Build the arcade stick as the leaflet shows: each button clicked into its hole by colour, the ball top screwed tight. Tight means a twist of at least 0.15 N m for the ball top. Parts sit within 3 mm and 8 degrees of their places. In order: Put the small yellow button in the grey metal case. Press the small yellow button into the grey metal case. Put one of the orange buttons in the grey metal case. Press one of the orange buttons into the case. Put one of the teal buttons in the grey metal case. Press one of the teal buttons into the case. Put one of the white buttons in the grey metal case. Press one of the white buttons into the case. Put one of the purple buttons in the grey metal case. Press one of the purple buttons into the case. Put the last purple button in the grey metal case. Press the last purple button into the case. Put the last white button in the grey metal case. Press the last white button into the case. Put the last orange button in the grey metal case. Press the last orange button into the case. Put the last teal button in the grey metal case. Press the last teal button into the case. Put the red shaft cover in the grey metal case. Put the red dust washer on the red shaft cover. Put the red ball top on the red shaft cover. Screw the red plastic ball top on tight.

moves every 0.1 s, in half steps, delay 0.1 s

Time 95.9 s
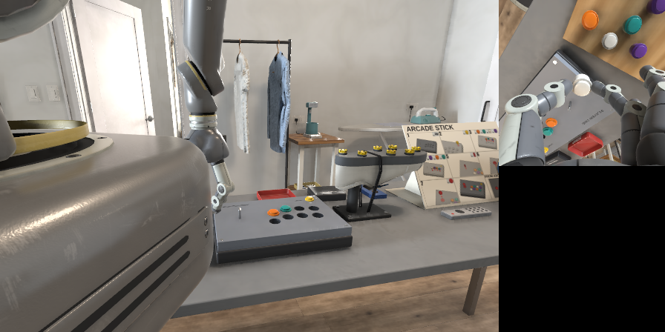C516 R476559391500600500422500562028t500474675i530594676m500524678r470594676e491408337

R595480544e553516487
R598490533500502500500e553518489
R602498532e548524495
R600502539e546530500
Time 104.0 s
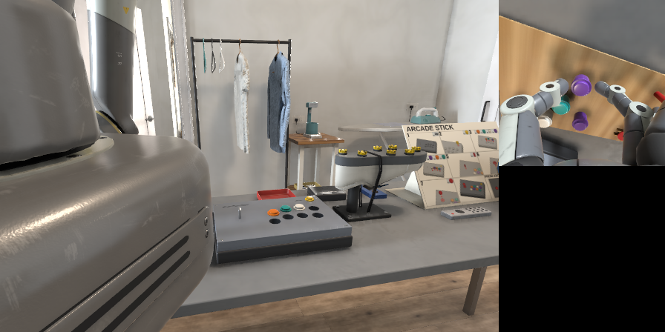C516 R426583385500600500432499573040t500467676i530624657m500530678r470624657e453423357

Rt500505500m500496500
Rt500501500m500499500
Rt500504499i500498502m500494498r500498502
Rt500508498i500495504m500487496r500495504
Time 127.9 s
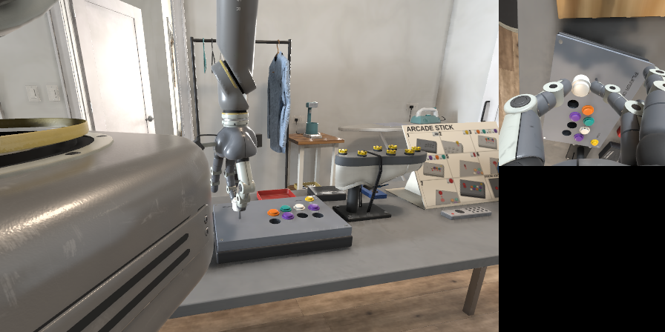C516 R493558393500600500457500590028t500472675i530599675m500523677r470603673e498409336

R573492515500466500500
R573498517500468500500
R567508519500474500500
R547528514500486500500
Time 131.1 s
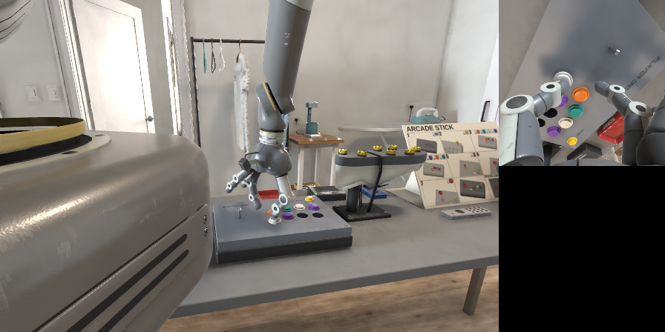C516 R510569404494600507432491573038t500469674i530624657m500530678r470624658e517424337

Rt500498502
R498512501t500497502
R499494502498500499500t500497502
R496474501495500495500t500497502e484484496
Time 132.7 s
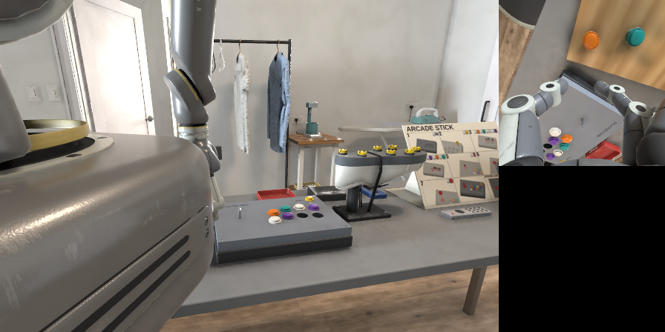C516 R468565379500600500432500573041t500467676i530624657m500530678r470624657e487407338

R443538466
R460540476
R479526485
hold
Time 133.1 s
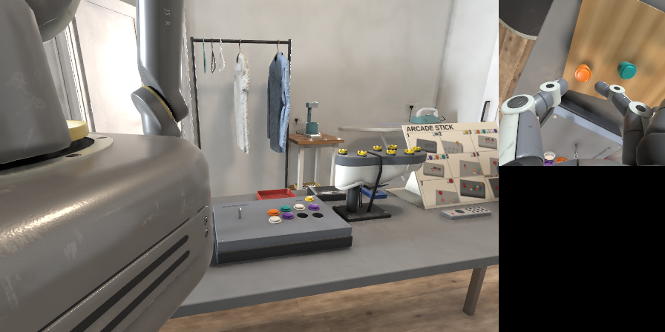C516 R457572372500600500432500573041t500467676i530624657m500530678r470624657e474409345

hold
hold
R499524504
R497546505
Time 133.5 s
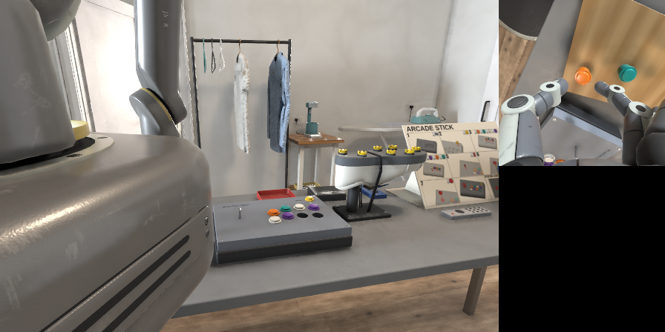C516 R457573372500600500432500573041t500467676i530624657m500530678r470624657e473410345

R499546504
R501532502
R500518500
R500508500
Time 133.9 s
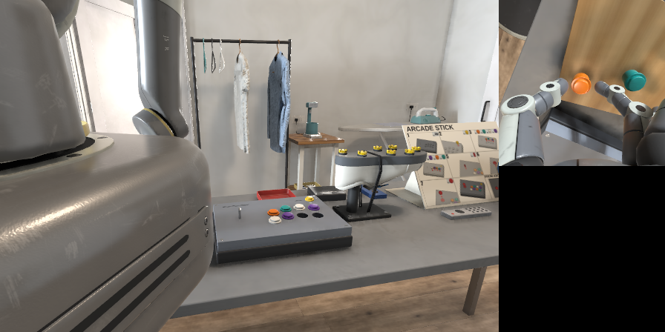C516 R456582372500600500432500573041t500467676i530624657m500530678r470624657e469417352

hold
R500500500
Rt500505499m500496500
Rt500506499m500495500
Rt500506500m500495500
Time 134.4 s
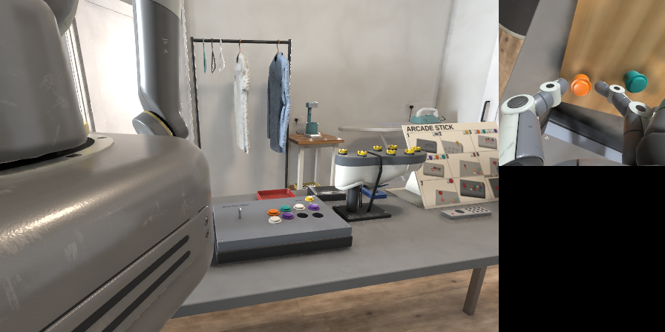C516 R456583372500600500432500573039t500467676i530624657m500530678r470624657e467417353

Rt500505500m500495500
Rt500503499i500499501m500495498
Rt500506497i500495505m500489496r500494505
Rt500510496i500493506m500483494r500493506
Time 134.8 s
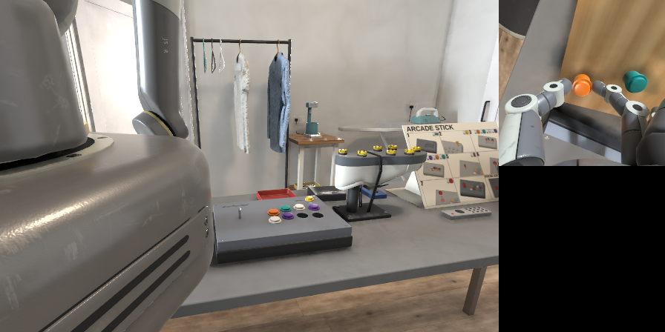C516 R456583372500600500432500573030t500472676i530624657m500526678r470624657e467417353

Ri500492506r500492506
R500498500t500511497i500492506m500484495r500492506
R500488500i500492506r500492506
R502476499i500492505r500492505
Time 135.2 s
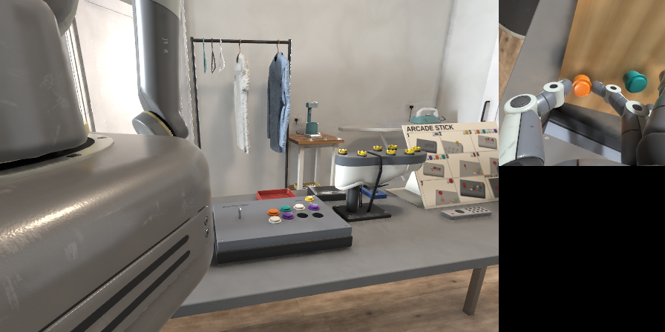C516 R456583372500600500432500573028t500473675i530616664m500524677r470616664e467417353

R502458499t500510497i500492505r500492505
R500448500i500492505r500492505
R500464500i500492505r500492505
Ri500492504r500492505
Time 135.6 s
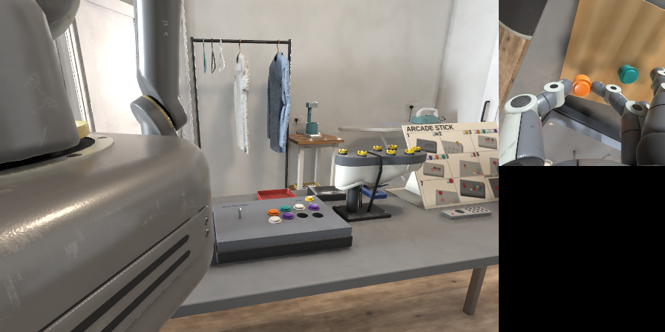C516 R456574373500600501432500573028t500473675i530606671m500524677r470606671e472411347

hold
hold
R518480505i500496502r500499500
R537462515
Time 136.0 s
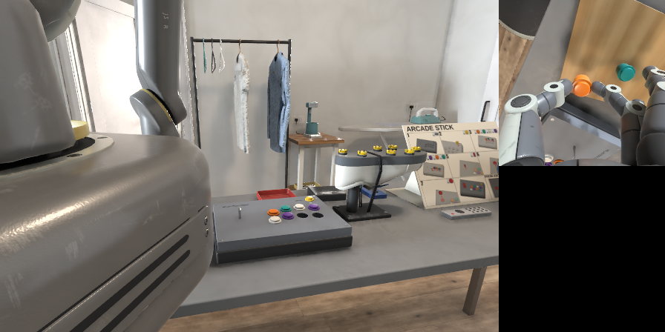C516 R456573373500600500432500573028t500473675i530598675m500524677r470598675e473410346

R559460525500502500500
R573468532500504500500r500498501
R585476536498506501500
R592480539498506501500
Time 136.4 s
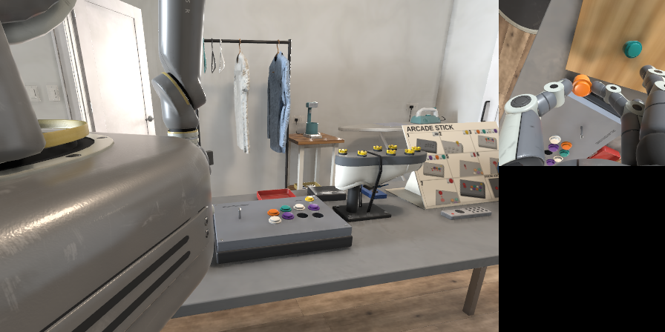C516 R468565378500600500433500574028t500473675i530595677m500524677r470597675e485406339

R596486538500506500500
R595490536500506500500
R596490538500506500500
R594490540502504499500
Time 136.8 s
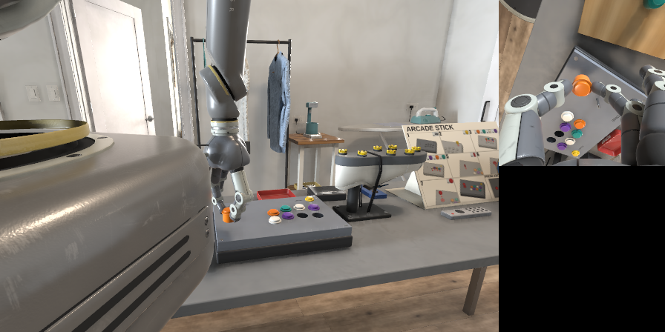C516 R489562386500600499436500577028t500473675i530594677m500524677r470596676e499409335

R592490541502504499500e549522490
R593490543499506498500e548526493
R595492542499506498500e543530498
R592496541502506499500e538532502
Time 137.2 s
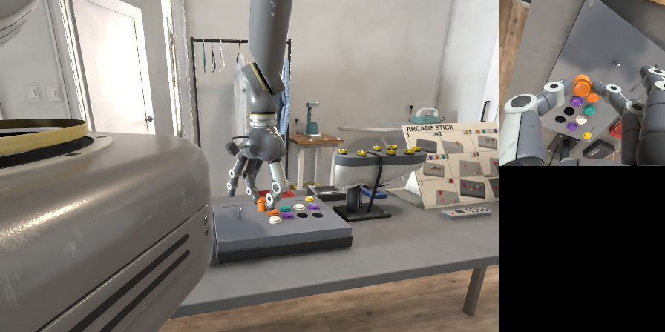C516 R507560394500600500439500579028t500473675i530594677m500524677r470596676e510414332

R585502537
R576510533
R559522527499502498500
R542530517
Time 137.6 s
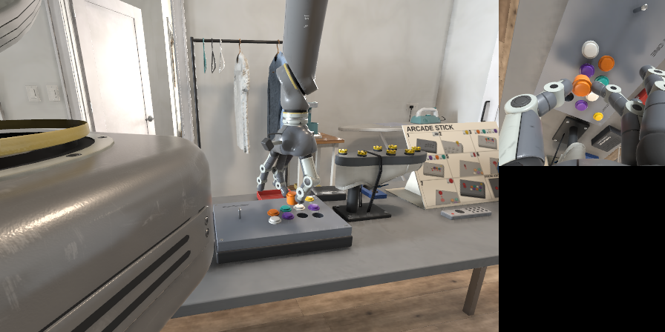C516 R528560403499600500442500581028t500473675i530594677m500524677r470596676e518422333

R521520509
R505506503
hold
hold
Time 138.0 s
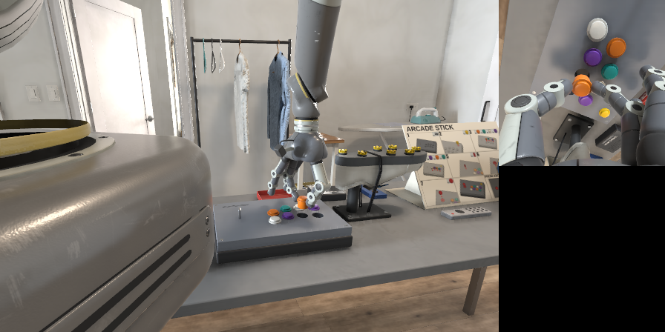C516 R534564406500600499442500582028t500473675i530594677m500524677r470595676e521427336

R501518502502500499500
R501534502
R501532502
R500522500
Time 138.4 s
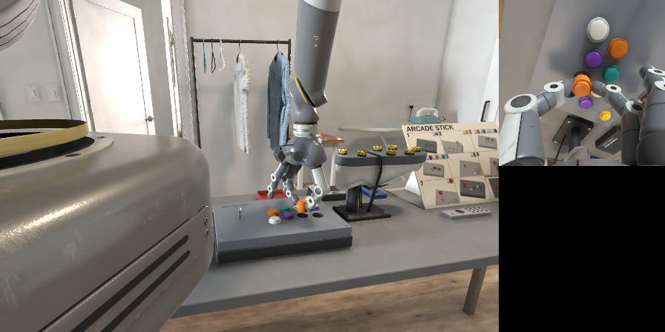C516 R534568406500600500442500582028t500473675i530594677m500524677r470596676e521429337

R499516498
R499514498t500507498m500487496
R500508500t500503499m500496499
Rt500499500m500501500
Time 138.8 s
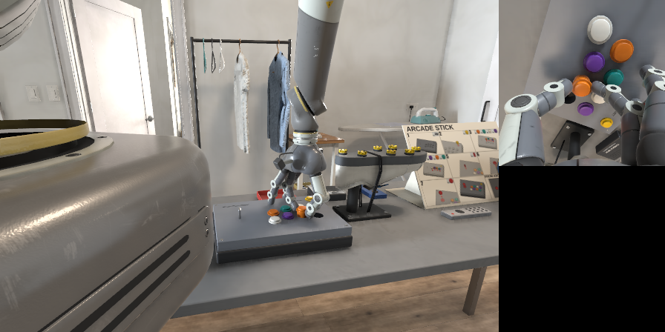C516 R534572406500600500442500582028t500473675i530594677m500524677r470596676e522431339

Rt500498500m500502500
Rt500497500m500503500
Rt500497500
hold
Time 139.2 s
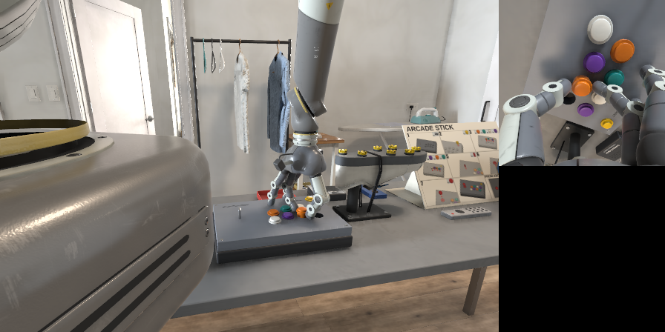C516 R534572406500600500442500582033t500471675i530594677m500527678r470596676e522431339

Rt500498500i500514493m500502500r500513493
R498498501i500517491r500520488
R495490505503500503500t500498500i500517490m500502500r500520487
R492480515505500505500i500514490r500515489
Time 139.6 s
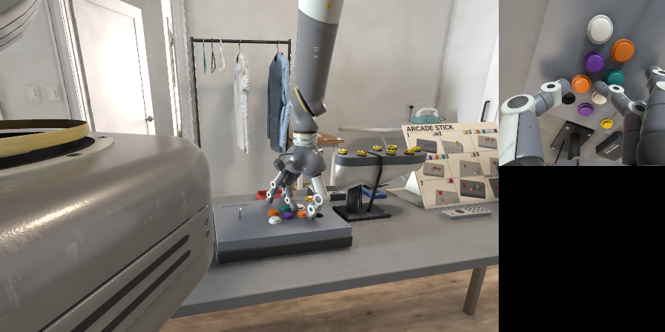C516 R534572406500600500442500582037t500469675i530602673m500529678r470602673e522431339

R484480525510500507500i500512491r500511491
R474488534513500509500i500510491
R484508523508500506500r500505496
R494524510i500503497
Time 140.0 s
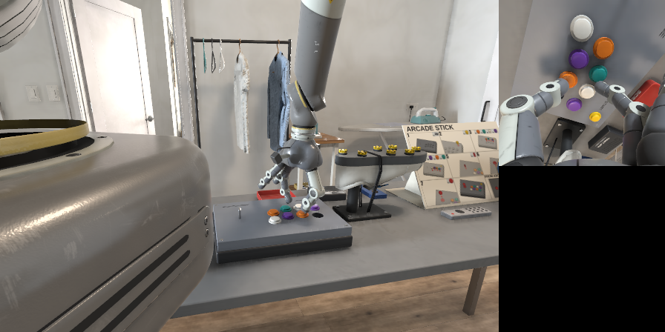C516 R530568411495600507443491582040t500467675i530622660m500530678r470622659e524430336

R501520502t500500501i500503497
Ri500503497
R499518502i500503497
Rt500498502i500503497
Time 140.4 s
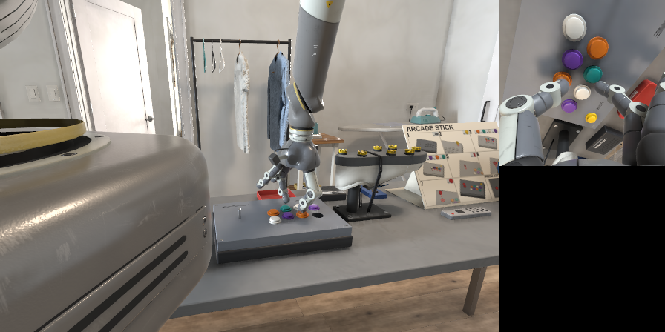C516 R530569412495600507443491582039t500468675i530619662m500530678r470625657e524432338

R498514501i500503497
R499496502500498500500t500498502i500503497
R496476501495498497500t500497502i500503497
R481460497492500494500t500498501i500505496
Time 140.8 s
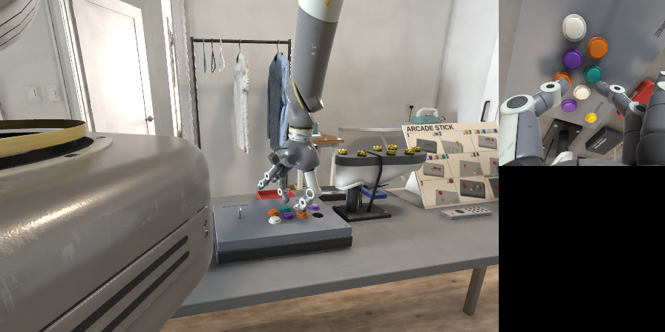C516 R530569412496600506442493581040t500467676i530617664m500530678r470625657e523431338

R460458490490500493500t500500499
R440470486t500501499i500505496
R424482482i500505496
R413490477500502500500i500504496
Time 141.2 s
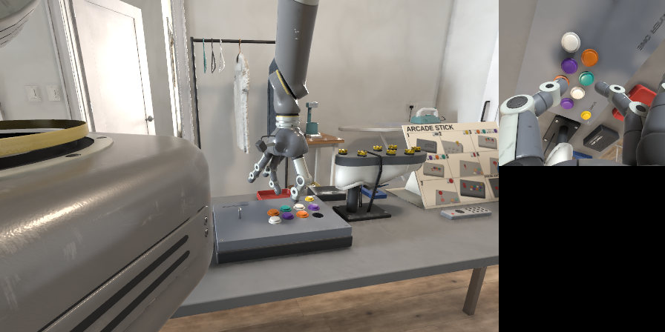C516 R522561411500600500442500581041t500466676i530620661m500530678r470625657e515424339

R406494474
R404500475i500504496e462476504
R405504472498502501500e462480506
R406506468
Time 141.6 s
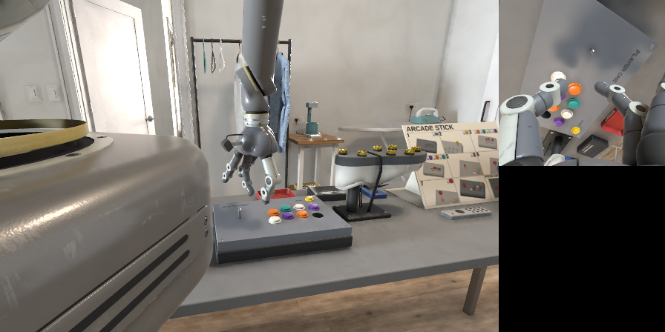C516 R501560405500600501443500582041t500467676i530621661m500530678r470625657e505417340

R407508466
R407510466500502500500
R408510469
R407510472
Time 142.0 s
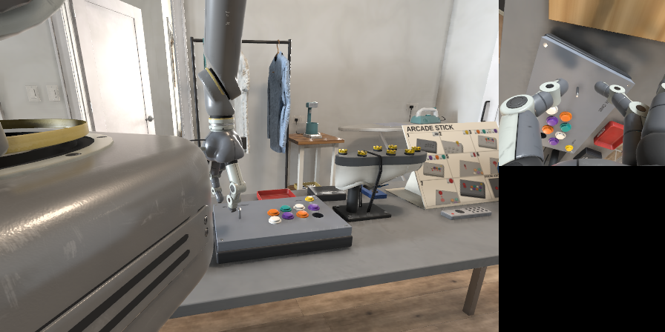C516 R481562398501600500444500583041t500467676i530621660m500530678r470625657e494413342

R405512472
R405514471501502502500
R407516472
R414518474
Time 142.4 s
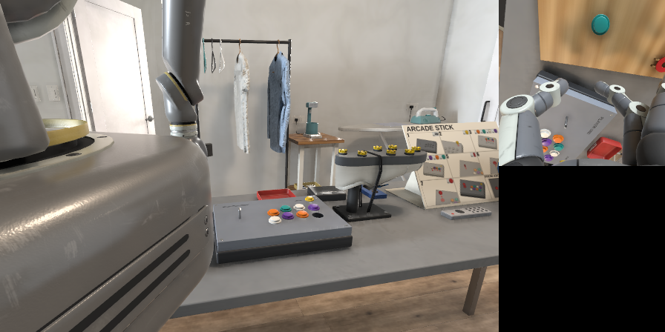C516 R463564393501600500445500583041t500467676i530621660m500530678r470625657e482411345

R421524476
R437532482
R455534488
R476520494
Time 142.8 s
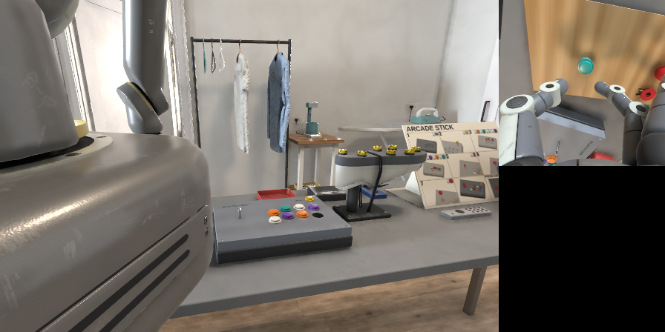C516 R443570387500600500445500584041t500467676i530621660m500530678r470625657e469413349

R495506497
R502500499500500500500
hold
R499504502
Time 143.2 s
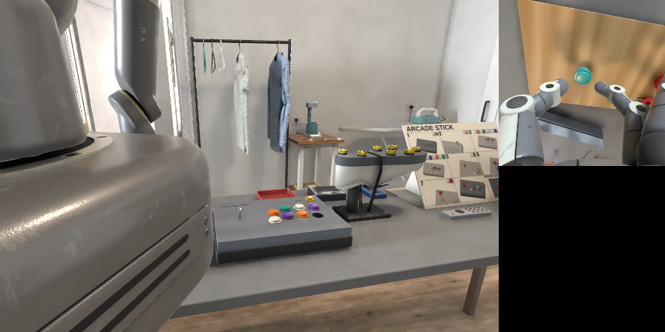C516 R440573386500600500446500584041t500467676i530621660m500530678r470625657e466415351

R499522502
R501542504
R501544502500502500500i500505496
R501532502
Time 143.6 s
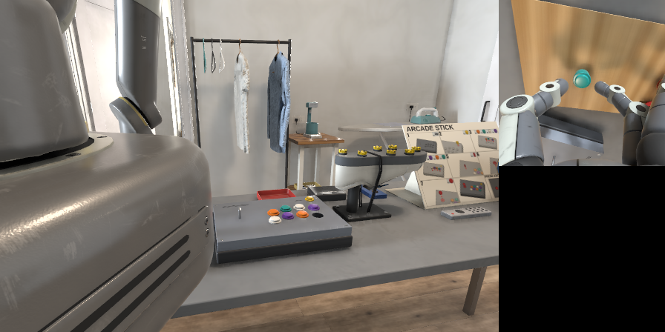C516 R440578386500600500445500584041t500467676i530621660m500530678r470625657e464418354

R500518500i500503497
R500510500
hold
R500500500
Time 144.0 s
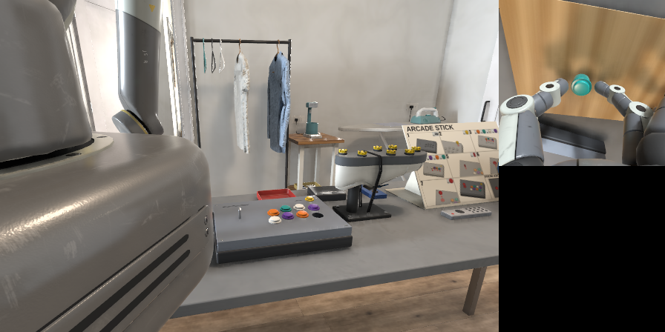C516 R440583387500600500446500584041t500467676i530625657m500530678r470625657e462422357

Rt500504500m500496500
Rt500505500m500495500
hold
Rt500505500m500495500
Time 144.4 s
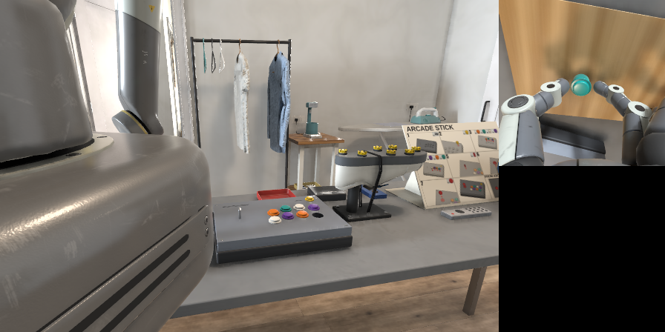C516 R440583387500600500446500584035t500469676i530625656m500528678r470625657e462422357

Rt500501500i500499501m500499500
Rt500505499i500497503m500492498r500497502
Rt500509497i500493506m500486495r500493506
Rt500511496i500493506m500483494r500493506
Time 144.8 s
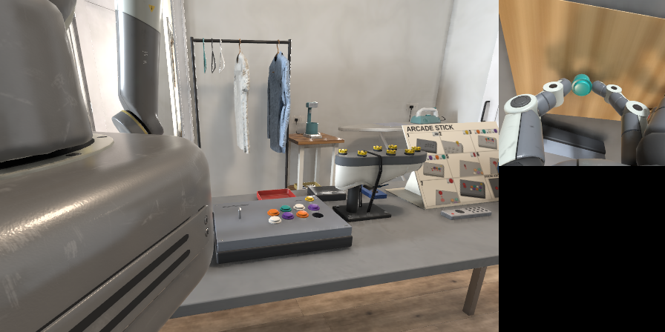C516 R440583387500600500446500584030t500472676i530624657m500525678r470624658e462422357

R500498500i500492506r500492506
R500488500t500511497i500492506m500483495r500492506
R500476500i500492506r500492506
R499458498i500492505r500492505
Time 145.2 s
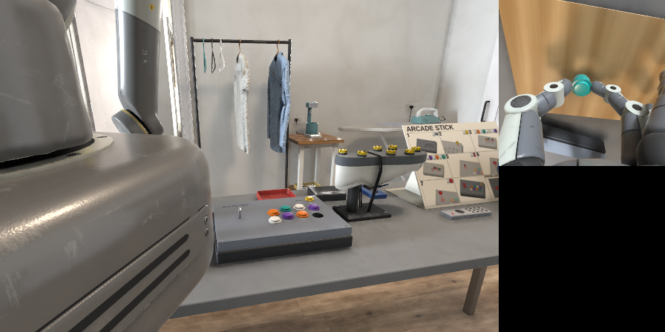C516 R440582387500600500446500584028t500473675i530615665m500524677r470614665e462421356

R501448498i500492505m500483494r500492505
R502464499i500492505r500492505
R502488499i500492505r500492505
hold
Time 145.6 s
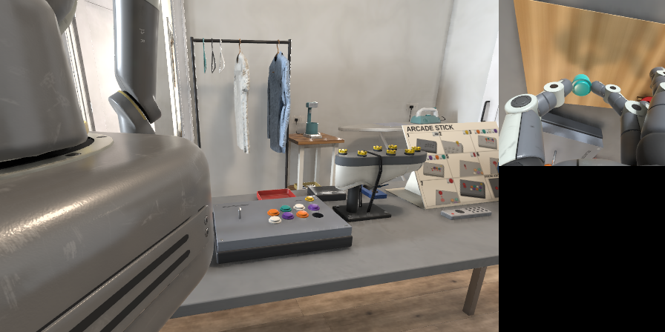C516 R440573386500600501446499584028t500473675i530605671m500524678r470605671e465415351

hold
R521484500
R545468504
R568466506499500502500
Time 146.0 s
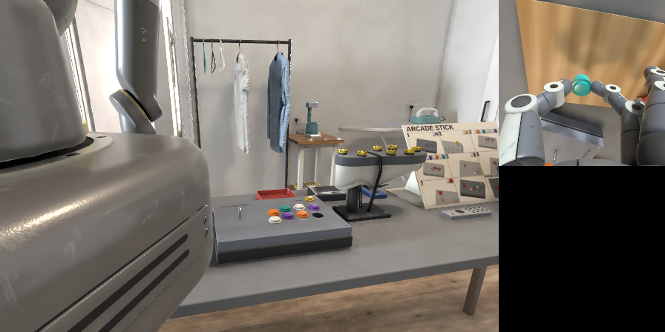C516 R441572387500600500446500584028t500473675i530600675m500524678r470599675e467414350

R583474506e574488475
R593480507e572490474
R598482508e567492473
R602482507e565494472
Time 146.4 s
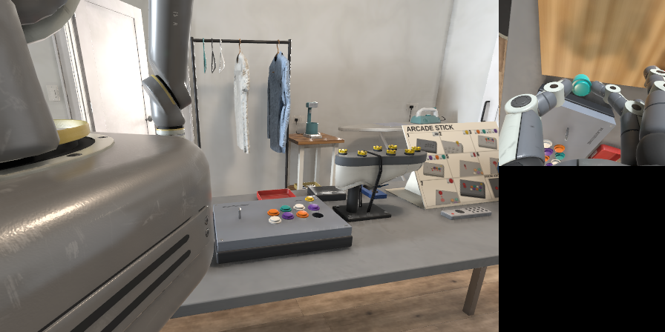C516 R459565388499600500446500584028t500473675i530600675m500524678r470599675e481410344

R602484507e560496471
R602486507e556500472
R602488507e555502472
R600490509499500498500e553506475
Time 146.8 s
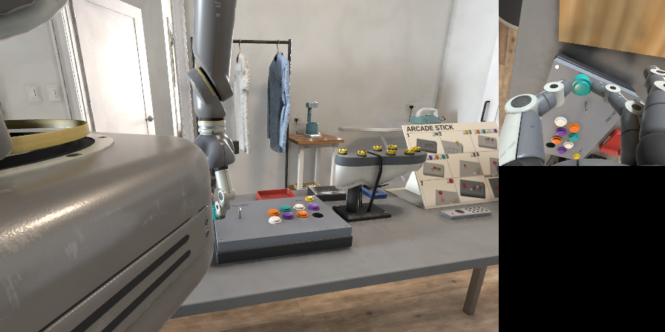C516 R481562390499600500446500584028t500473675i530600675m500524678r470599675e495410338

R599492514
R598492523
R597492529
R598492533
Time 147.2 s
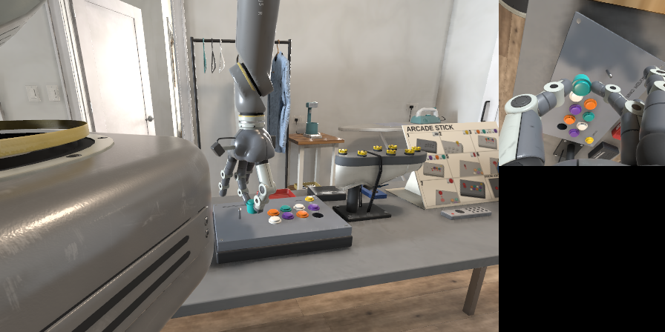C516 R503560393500600500446500584028t500473675i530600675m500524678r470599675e507412333

R598494531
R596498531
R595500529
R589506527
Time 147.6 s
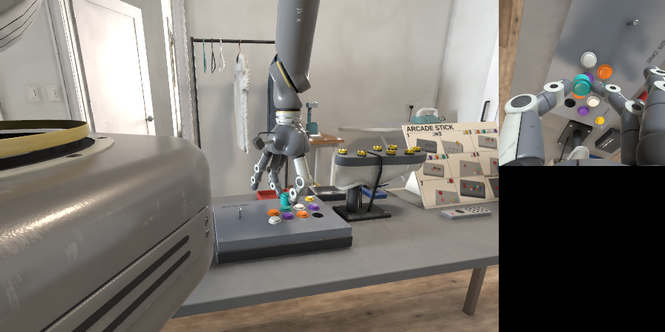C516 R525558400499600499446500584028t500473675i530600675m500524678r470599675e516419332

R579512524
R559524519
R543532513
R522522506
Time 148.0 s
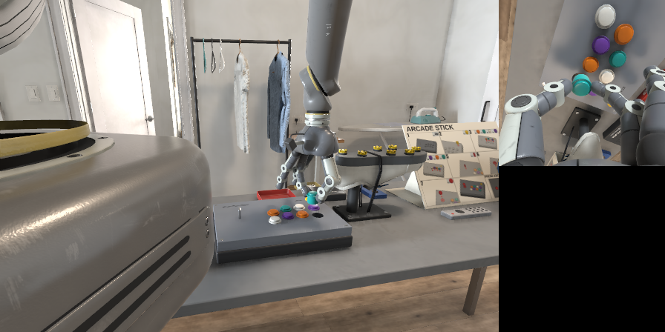C516 R542561405499600499446500584028t500473675i530600675m500524678r470599675e523427334

hold
hold
hold
R500518500
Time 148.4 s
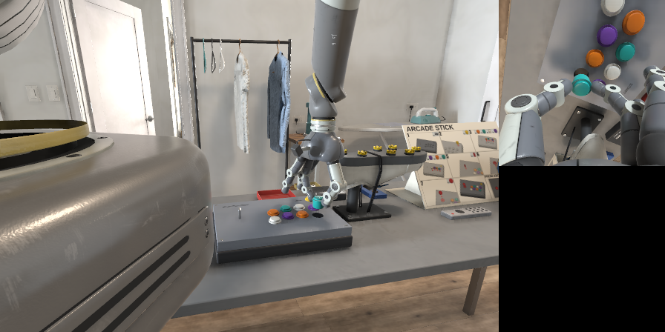C516 R545564406500600500446500584028t500473675i530600675m500524678r470599675e525430335

R500532500
R498530499
R500520500502500499500
R499516498
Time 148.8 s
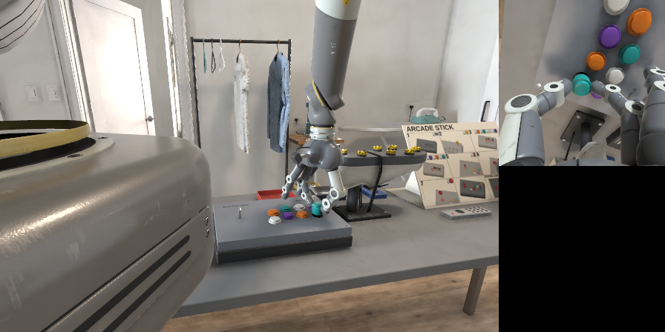C516 R545569406500600500446500584028t500473675i530600675m500524678r470599675e526433336

R499516498t500508498m500487496
Rt500503499m500495499
Rt500499500m500501500
R500500500t500498500m500502500
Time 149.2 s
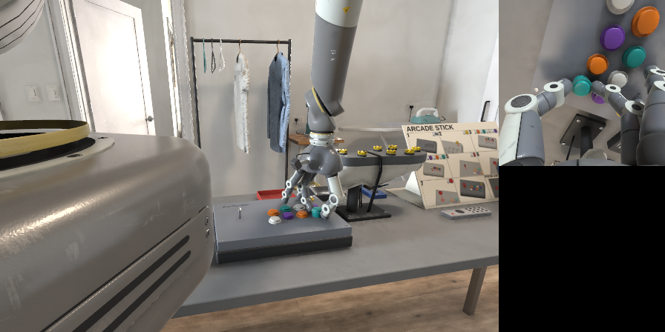C516 R545572406500600500446500584028t500473676i530600675m500524678r470599675e526434337

Rt500497500m500503500
Rt500496500m500503500
Rt500496500m500503500
Rm500503500
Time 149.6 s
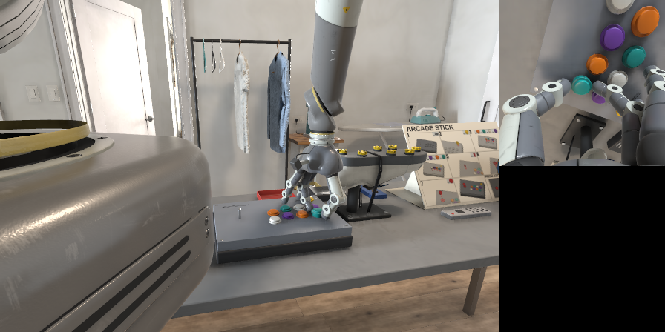C516 R545572406500600500446500584034t500470676i530600675m500527678r470599675e526435337

Rt500499500m500501500
Rt500501500
R499498502t500501500
R496490507502500501500
R491480513505500505500i500510494m500501500r500511494
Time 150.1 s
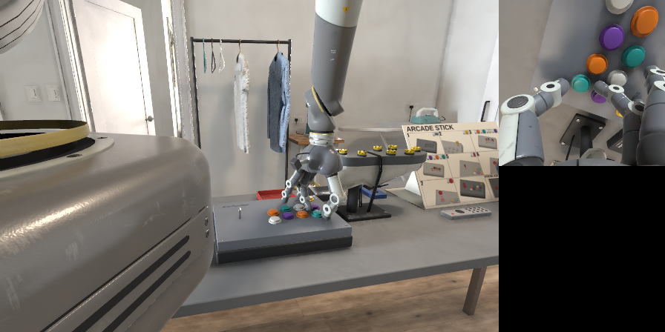C516 R544572406500600501446499584038t500468676i530600675m500529678r470599675e526434337

R484480525510500507500t500499500i500515491r500518489
R478488533513500509500i500515490r500517488
R484508523510500506500i500512491m500501500r500509493
R494524508r500506495
